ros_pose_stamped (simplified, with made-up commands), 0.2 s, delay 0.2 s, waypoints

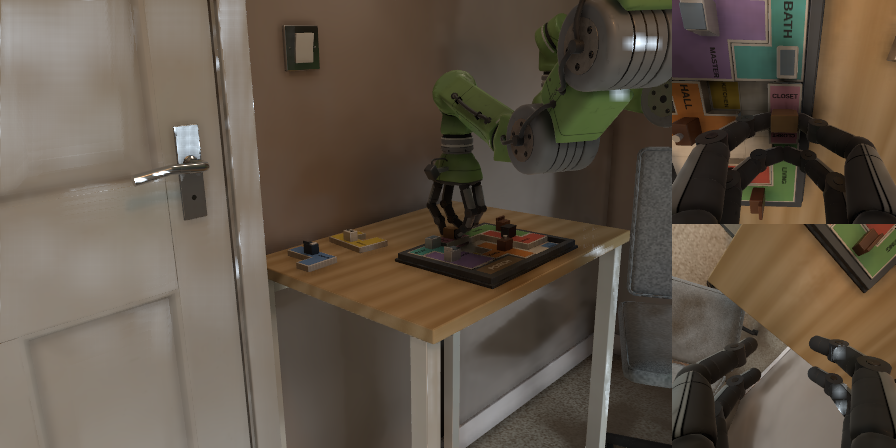R 446 -302 940, 0 0 -100, 72 69 0, 52, tips 19 -34 147, 18 34 146, -18 34 147, -18 -34 147. L 476 -9 841, -1 0 -100, 100 2 -1, 19, tips 18 17 145, 18 -17 145, -18 -5 141, -18 4 141. Base. Camera -219 892 1162, 73 -63 -26, -66 -75 -5
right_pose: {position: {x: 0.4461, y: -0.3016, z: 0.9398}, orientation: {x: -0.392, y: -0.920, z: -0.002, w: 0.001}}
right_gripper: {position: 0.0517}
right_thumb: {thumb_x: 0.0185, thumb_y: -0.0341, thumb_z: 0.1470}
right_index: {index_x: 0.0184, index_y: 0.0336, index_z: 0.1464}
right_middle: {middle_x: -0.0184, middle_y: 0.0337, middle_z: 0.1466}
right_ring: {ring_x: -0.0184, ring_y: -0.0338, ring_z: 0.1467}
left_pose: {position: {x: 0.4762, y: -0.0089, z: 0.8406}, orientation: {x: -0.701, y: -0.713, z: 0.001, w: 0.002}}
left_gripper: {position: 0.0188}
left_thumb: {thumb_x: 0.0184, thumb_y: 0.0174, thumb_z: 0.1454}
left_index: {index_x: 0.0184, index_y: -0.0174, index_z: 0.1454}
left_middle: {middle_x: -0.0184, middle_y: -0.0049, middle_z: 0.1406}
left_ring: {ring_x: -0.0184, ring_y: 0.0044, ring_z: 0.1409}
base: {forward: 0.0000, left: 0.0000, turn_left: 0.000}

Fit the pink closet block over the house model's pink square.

right_pose: {position: {x: 0.4459, y: -0.3012, z: 0.9393}, orientation: {x: -0.391, y: -0.920, z: -0.001, w: 0.000}}
right_gripper: {position: 0.0527}
right_thumb: {thumb_x: 0.0185, thumb_y: -0.0343, thumb_z: 0.1464}
right_index: {index_x: 0.0184, index_y: 0.0344, index_z: 0.1460}
right_middle: {middle_x: -0.0184, middle_y: 0.0340, middle_z: 0.1467}
right_ring: {ring_x: -0.0184, ring_y: -0.0341, ring_z: 0.1468}
left_pose: {position: {x: 0.4785, y: -0.0085, z: 0.8358}, orientation: {x: -0.700, y: -0.714, z: 0.000, w: 0.001}}
left_gripper: {position: 0.0039}
left_thumb: {thumb_x: 0.0184, thumb_y: -0.0163, thumb_z: 0.1256}
left_index: {index_x: 0.0184, index_y: 0.0287, index_z: 0.1144}
left_middle: {middle_x: -0.0184, middle_y: 0.0264, middle_z: 0.1181}
left_ring: {ring_x: -0.0184, ring_y: -0.0270, ring_z: 0.1184}
base: {forward: 0.0000, left: -0.0003, turn_left: 0.000}
